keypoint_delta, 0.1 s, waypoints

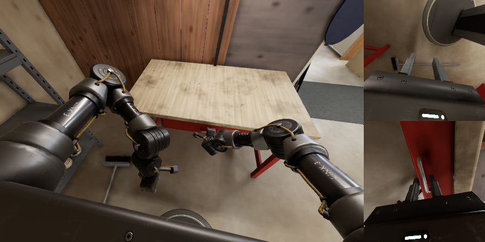R 173 726 498, 14 62 77, 11 -79 61, 26. L -112 618 167, -1 100 -6, -18 -6 -98, 44. Base. Camera 1457, 0 77 64, 100 0 0

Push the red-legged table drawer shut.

R498494494500501501500501501 L501500501498499498498501498 B500500500
